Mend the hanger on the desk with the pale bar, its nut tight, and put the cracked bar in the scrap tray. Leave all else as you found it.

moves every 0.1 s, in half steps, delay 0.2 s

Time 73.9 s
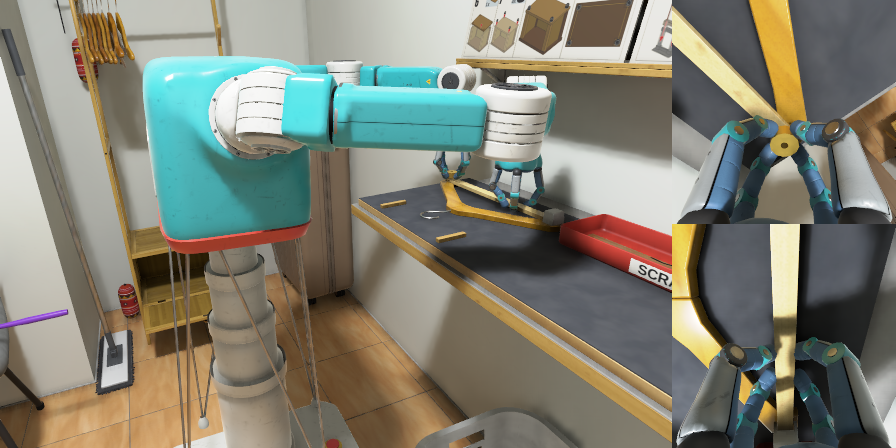C522 R589584479501600504593500462023t500483623i519500622m500519622r483500622e558532411 L567583529499600500407500463020t500517622i517500622m500484623r483500623e505528565

Ri478498488m503479489r519498490 L497502499498600501500i484505492m502514493r515505493
Rt501516490i478498487m503479489r519498489 L497502499500564500500i484505492m502513493r515505493
Rt501516490i478498487m504479489r519498489 Li484505492m502513494r515505493
Rt501516491i478498488m504479489r519498490 L497502499500504500500i484505492m502513494r515505493
Rt501516491i478498488m504479489r519498490 Li484505492m502513494r515505493
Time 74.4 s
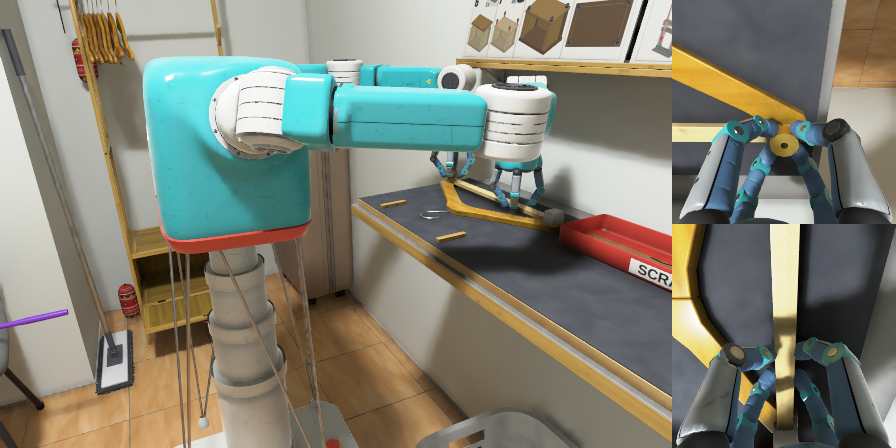C522 R589585479501600504593500462023t500483622i519500622m500520622r483500622e558532411 L567583528499600500407499538020t500517622i517500622m500484622r483500623e505528565

Rt501516491i478498488m504479489r519498490 L500498500500500500500t500489495i484505492m502513494r515505493
Rt501516491i478498488m504479489r519498490 Li484505492m502513494r515505493
Rt501516491i478498487m504479489r519498490 L497498499i484505492m502513494r515505493
Rt501516491i478498487m504479489r519498490 L497498499t500488494i484505492m502513494r515505493
Rt501516491i478498488m504479489r519498490 Li484505492m502513494r515505493
Rt501516491i478498488m504479489r519498490 Li484505492m502513494r515505493
Rt501516491i478498487m504479489r519498490 L500496500i484505492m502513494r515505493
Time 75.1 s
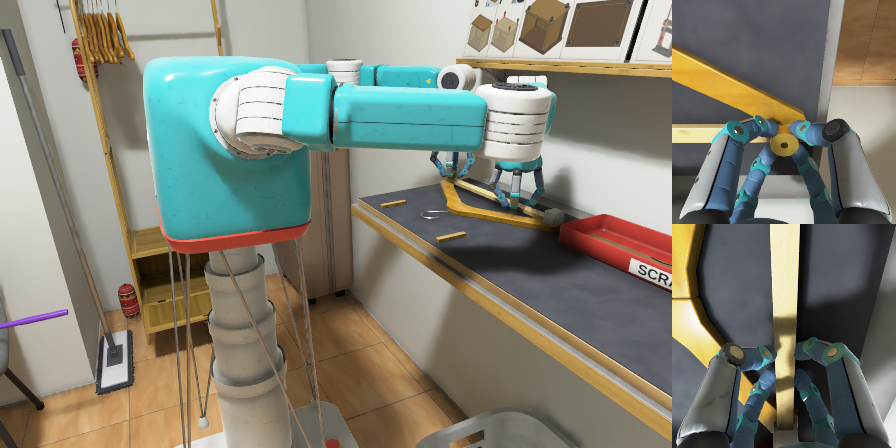C522 R589585479501600504593500462023t500483622i519500622m500520622r483500622e558532411 L567583528499600500407499538020t500517622i517500623m500484623r483500623e505528565

Rt501516491i478498487m504479489r519498490 Li484505492m502513494r515505493
Rt501516491i478498487m504479489r519498490 Lt500489494i484503492m502513494r514503493
Rt501516491i478498487m504479489r519498490 L497500499t500495498i492502497m501506497r507502497
Rt501516491i478498487m504479489r519498490 L497502499500498500500t500501500i500500501m500499500r500500501
Rt501516491i478498487m504479489r519498490 L497500499500468500500t500502500i502500500m500498500r499500500
Rt501516491i478498487m504479489r519498490 L497496499500422500500t500503500i503500500m500497500r497500500
Rt501516491i478498487m504479489r519498490 L497494499500392500500i502500499r498500499
Rt501516491i478498487m504479489r519498490 L497494499500384500500t500501500m500499500
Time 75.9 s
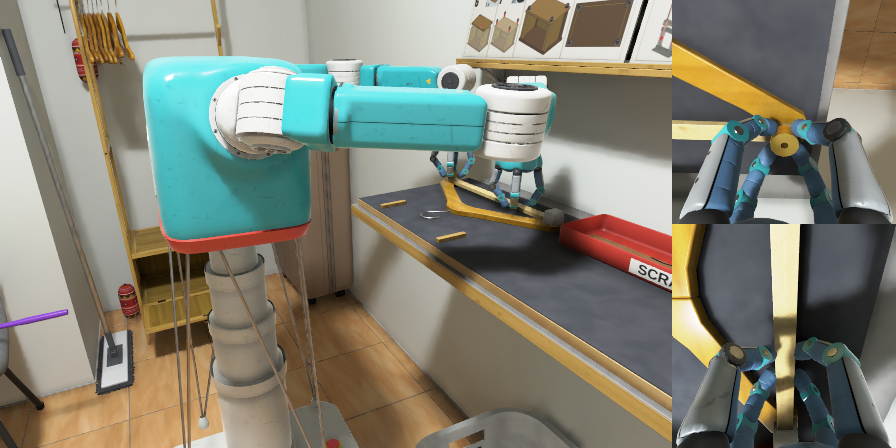C522 R589585479501600504593500462023t500483622i519500622m500519622r483500622e558532411 L567583528499600500404500529024t500519622i518500623m500482623r482500624e505528565

Rt501516491i478498487m504479489r519498490 L499496498501384502500i501500500m500499500r498500500
Rt501516491i478498487m504479489r519498490 L499498498501382502500i502500500m500499500
Rt501516491i478498487m504479489r519498490 L499498498502382499500
Rt501516491i478498487m504479489r519498490 L498496501502382499500t500501500m500499500
Rt501516491i478498487m504479489r519498490 L498496501500382500500m500499500
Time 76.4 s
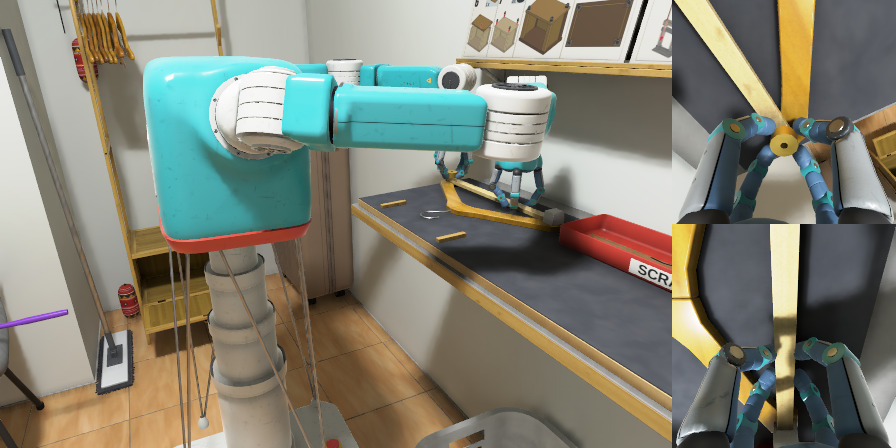C522 R589585479501600504593500462023t500483622i519500622m500519622r483500622e558532411 L567583528499600500429499430028t500521622i520500623m500480623r479500623e505528565

Rt501516491i478498487m504479489r519498490 L497496499500382500500
Rt501516491i478498487m504479489r519498490 L497498499503382501500t500500501e499508498
Rt501516491i478498487m504479489r519498490 L499498498503382501500
Rt501516491i478498487m504479489r519498490 L499498498500382500500
Rt501516491i478498487m504479489r519498490 L498498501500382500500
